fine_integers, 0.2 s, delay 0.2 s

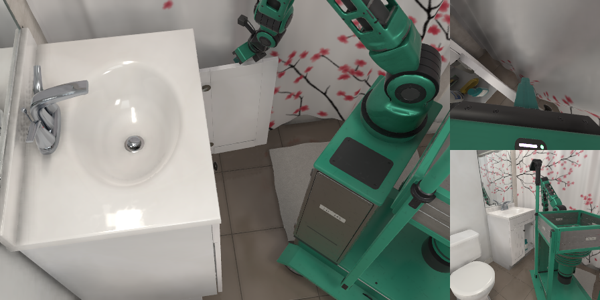R 800 -69 660, 50 -12 -86, -22 -98 0, 0. Camera 191 806 1821, 31 -41 -86, -80 -60 0
79971,-6881,66036,29498,-3275,8163,0

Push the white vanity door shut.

73652,-202,65791,30279,-328,8208,0
